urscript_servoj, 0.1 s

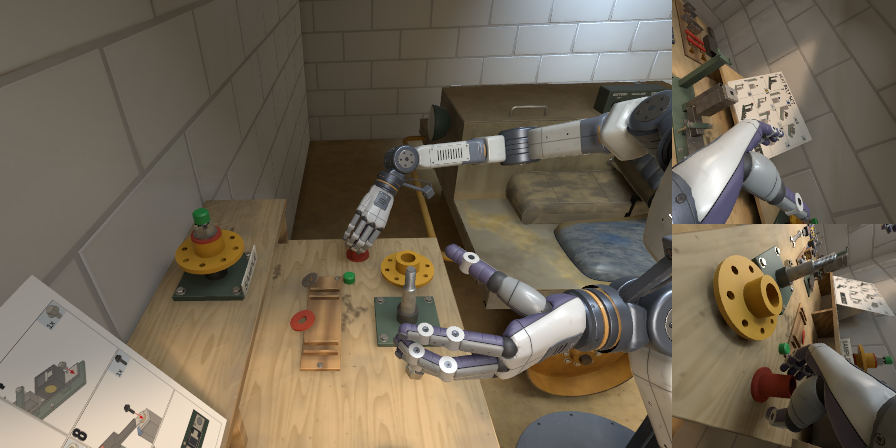R joints 39 54 -39 84 90 -53 -86, 630 -325 45, 53 -7 -85, 13 99 0, 56, tips 15 11 124, 21 82 125, 4 82 125, -12 83 122, -28 85 109. L joints 24 24 -15 137 -12 -71 134, 566 207 370, 86 -49 15, -51 -85 15, 96, tips 15 12 123, 21 -106 124, 4 -106 125, -13 -107 122, -28 -104 102. Torso joints 665. Base. Camera 647 511 658, 4 -83 -56, -100 -2 -4
servoj([0.6790, 0.9431, -0.6802, 1.4745, 1.5776, -0.9209, -1.4963]) # right
rq_move(107) # right
set_thumb([0.015, 0.011, 0.124]) # right
set_index([0.021, 0.082, 0.125]) # right
set_middle([0.004, 0.082, 0.125]) # right
set_ring([-0.012, 0.083, 0.122]) # right
set_little([-0.028, 0.085, 0.109]) # right
servoj([0.4210, 0.4178, -0.2666, 2.3958, -0.2094, -1.2382, 2.3367]) # left
rq_move(0) # left
set_thumb([0.015, 0.012, 0.123]) # left
set_index([0.021, -0.106, 0.124]) # left
set_middle([0.004, -0.106, 0.125]) # left
set_ring([-0.013, -0.107, 0.122]) # left
set_little([-0.028, -0.104, 0.102]) # left
set_torso([0.665])
set_base([0.000, 0.000, 0.0000])

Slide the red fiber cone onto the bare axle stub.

servoj([0.6981, 0.9550, -0.6749, 1.4952, 1.5755, -0.9427, -1.4691]) # right
set_index([0.021, 0.082, 0.126]) # right
